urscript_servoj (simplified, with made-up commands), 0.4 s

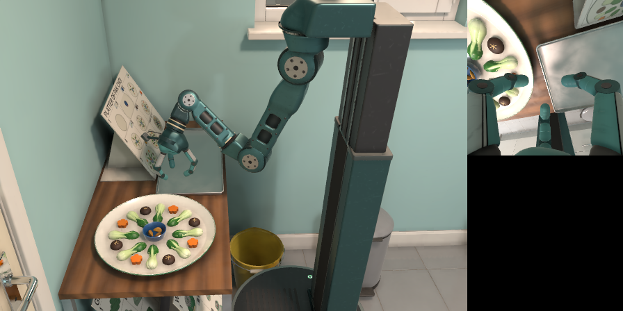R joints 22 14 117 40 -108 132, 444 -76 94, 1 1 -100, -70 -72 -1, 61, tips 0 -39 145, 33 19 145, -33 19 145. Torso joints 646. Base. Camera 300 1148 935, -3 -84 -54, -100 3 1
servoj([0.3923, 0.2474, 2.0422, 0.6939, -1.8927, 2.3100])
rq_move(150)
set_thumb([0.000, -0.039, 0.145])
set_index([0.033, 0.019, 0.145])
set_middle([-0.033, 0.019, 0.145])
set_torso([0.646])
set_base([0.000, 0.000, 0.0000])

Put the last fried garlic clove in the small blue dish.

servoj([0.6003, 0.2773, 2.0621, 0.6603, -1.9031, 2.3832])
set_thumb([0.000, -0.039, 0.144])
set_middle([-0.034, 0.019, 0.145])
set_base([0.000, 0.000, 0.0002])
